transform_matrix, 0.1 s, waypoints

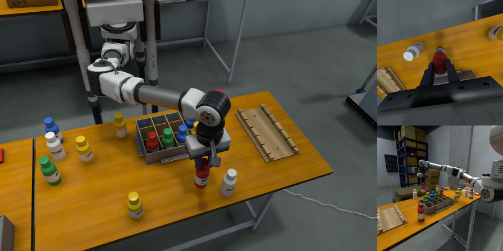R 852 115 162, 0 0 -100, -1 -100 0, 27. Base. Camera 1255 -124 824, -62 28 -73, 34 94 6
matrix: 1.000 -0.013 0.001 0.852 -0.013 -1.000 0.004 0.115 0.001 -0.004 -1.000 0.162; gripper: 0.027
base: 0.000 0.000 0.000

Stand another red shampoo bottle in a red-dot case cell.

matrix: 1.000 -0.005 0.002 0.837 -0.005 -1.000 -0.002 0.124 0.002 0.002 -1.000 0.189; gripper: 0.022
base: -0.001 0.000 0.000
